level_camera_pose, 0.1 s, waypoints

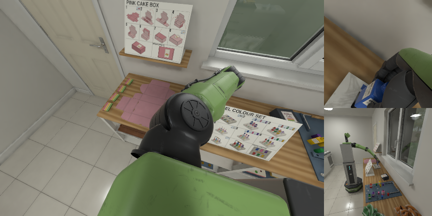R 369 692 596, -7 99 -11, 24 12 96, 28, tips 15 26 124, 24 70 125, 6 70 125, -10 43 56. Base. Head -72 56. Camera 1541, 0 83 56, 100 0 0
R592673399493599489524512596028t500500500i500500500m500500500r500500500 B500500500 E500500

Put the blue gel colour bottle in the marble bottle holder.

R592675399496600491525510596013t502523493i499488497m499490497 E502500
